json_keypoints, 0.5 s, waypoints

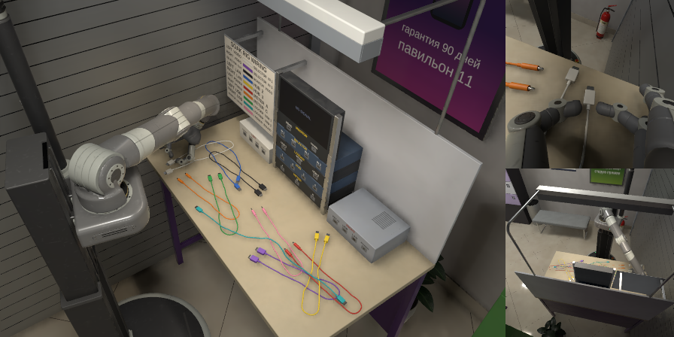R 328 500 14, -68 -24 -70, -47 87 16, 22, tips 0 -25 159, 30 95 176, 0 20 160, -30 108 170. Camera 146 -994 1338, 25 68 -69, 94 -35 0
{"arm": {"points": [409.3, 528.8, 97.5, 337.8, 482.3, 10.6, 318.3, 518.4, 17.2], "thumb": [0.0, -24.6, 158.6], "index": [30.3, 94.8, 176.3], "middle": [0.0, 20.3, 160.4], "ring": [-30.3, 108.1, 169.8]}}

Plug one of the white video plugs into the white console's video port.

{"arm": {"points": [410.5, 512.4, 92.4, 332.0, 476.9, 6.3, 319.9, 516.6, 11.1], "thumb": [0.0, -24.7, 158.7], "index": [30.3, 95.2, 176.0], "middle": [0.0, 20.0, 160.3], "ring": [-30.3, 105.9, 171.2]}}
